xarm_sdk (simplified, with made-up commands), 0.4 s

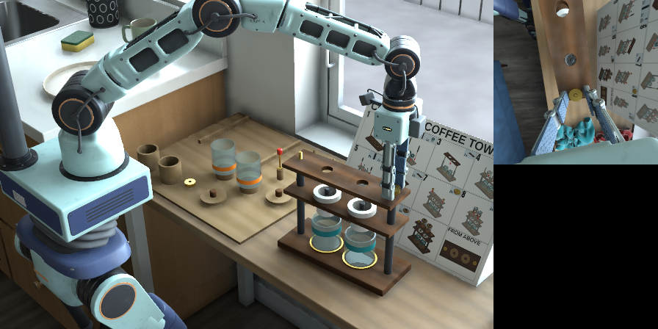R 422 -498 993, 0 0 -100, 98 21 0, 38. Base. Camera -690 -1292 1881, 57 63 -53, 73 -69 -4
arm.set_servo_cartesian([422.4, -498.2, 992.7, 179.9, -0.2, 102.2])
arm.set_gripper_position(234)
base.move(0.0, 0.0, 0.0)

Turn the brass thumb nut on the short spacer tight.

arm.set_servo_cartesian([421.8, -498.0, 992.8, 179.9, -0.3, 103.0])
arm.set_gripper_position(111)
